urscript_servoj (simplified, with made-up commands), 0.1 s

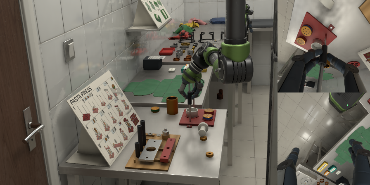R joints 85 11 114 -29 -96 -141, 66 -679 1109, 0 0 -100, 70 71 0, 126, tips 0 -75 146, 12 74 147, -12 74 147. L joints -70 -9 102 -41 -83 -67, 285 -124 923, 16 -36 -92, 84 54 -6, 8, tips 0 14 145, 12 -12 146, -12 -10 147. Torso joints 787. Base. Camera 37 1556 1522, 26 -91 -32, -96 -26 -7
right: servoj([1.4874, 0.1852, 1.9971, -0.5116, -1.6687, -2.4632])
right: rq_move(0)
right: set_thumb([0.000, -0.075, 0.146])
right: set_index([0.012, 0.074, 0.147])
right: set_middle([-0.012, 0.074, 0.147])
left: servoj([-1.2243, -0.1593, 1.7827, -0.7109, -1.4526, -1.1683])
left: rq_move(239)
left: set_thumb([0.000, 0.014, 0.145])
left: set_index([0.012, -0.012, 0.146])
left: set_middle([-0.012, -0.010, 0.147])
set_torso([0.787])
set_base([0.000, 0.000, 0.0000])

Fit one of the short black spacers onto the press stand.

right: servoj([1.4877, 0.1847, 1.9988, -0.5115, -1.6694, -2.4638])
left: servoj([-1.2269, -0.1503, 1.6313, -0.7295, -1.3433, -1.0678])
left: rq_move(255)
left: set_thumb([0.000, 0.003, 0.140])
left: set_index([0.012, -0.001, 0.142])
left: set_middle([-0.012, -0.002, 0.144])
set_base([0.000, 0.000, -0.0001])
